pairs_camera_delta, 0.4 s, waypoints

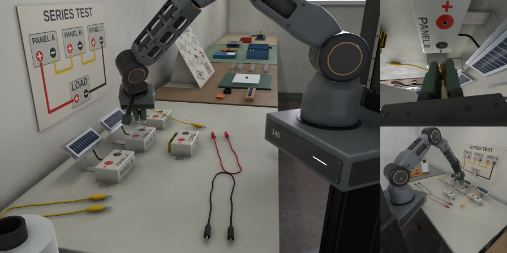R -150 -40 1023, 1 60 80, -100 3 -1, 12. Base. Camera 427, -1 -93 -36

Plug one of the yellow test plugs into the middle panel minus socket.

position x=+0 y=+13 z=-1 rotation rx=+0.1 ry=+0.0 rz=-0.1 grip=-12 | base forward=+0 left=+0 turn_left=+0.0
